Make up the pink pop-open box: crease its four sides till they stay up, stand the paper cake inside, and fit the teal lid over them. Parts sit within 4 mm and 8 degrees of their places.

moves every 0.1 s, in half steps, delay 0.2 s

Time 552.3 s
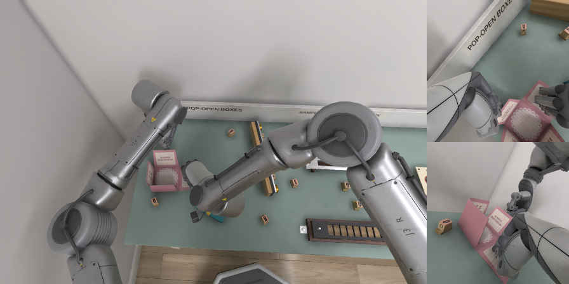C563 R477692314470594517450469581000t523548587i519552634m506547580r489544571e556584297 L459679336483579441479438424000t522453587i519451634m507453580r489456572e432630265

L501524442492484500500i499496501e469516470
L502536452494484500500i499496501
L502540464496484500500
L501538476498486500500
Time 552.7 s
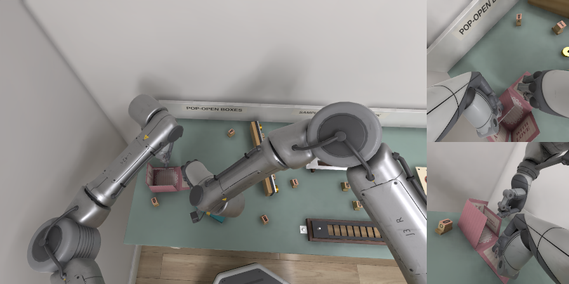C563 R477692314470594517450469581000t523548587i519551634m506547580r489544571e556584297 L460682322490575435489434425000t522453587i519450634m507453580r489456572e424633257

R502502500 L501534484498490500500i499495502
L501526490498494500500
R502500498 L502516494500496500500
hold
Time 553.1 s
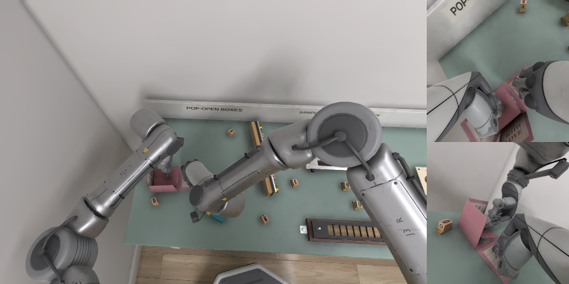C563 R477692314470594517450469581000t523548587i519551634m506547580r489544571e556584297 L460689317496575433495433426000t522453587i519449634m507453580r489456572e421638253

R502498498 L504504496i499498501
hold
R502496500 L504502498i499496501
R502496500500502500500 Li499493502
